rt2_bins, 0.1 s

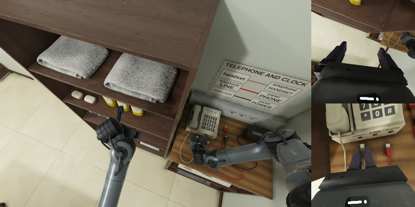R 316 -385 820, 43 -46 -77, -73 -69 0, 16. L 458 -19 1106, 15 -23 -96, -65 -76 8, 94. Base. Camera 218 -30 1773, 43 -23 -88, -47 -88 0

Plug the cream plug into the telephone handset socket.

0 130 126 128 128 128 128 255 128 128 128 128 128 128 0 128 128 128
